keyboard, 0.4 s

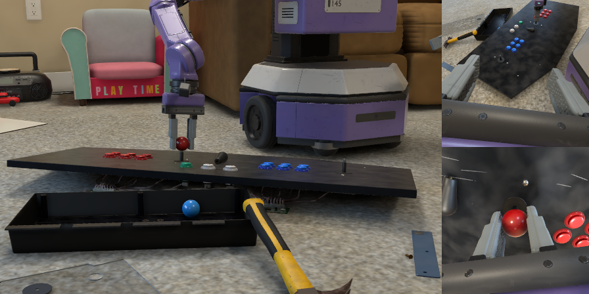R -96 297 1370, -4 99 -12, -96 -8 -26, 33. L 566 49 1472, -89 32 -33, -22 33 92, 94. Camera 389, 0 22 98, 100 1 0

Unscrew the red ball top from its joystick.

R> z14
